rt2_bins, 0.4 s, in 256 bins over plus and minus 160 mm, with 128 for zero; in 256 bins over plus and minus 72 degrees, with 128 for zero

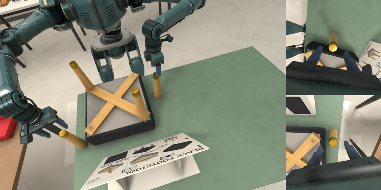R 622 -272 237, 1 1 -100, 28 -96 -1, 65. L 425 210 237, 0 0 -100, 100 10 0, 65. Base. Camera 927 110 752, -58 1 -81, 21 97 -14

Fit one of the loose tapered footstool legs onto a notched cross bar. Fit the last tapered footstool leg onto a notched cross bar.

0 127 129 96 128 128 128 104 128 127 96 128 128 128 104 128 128 128
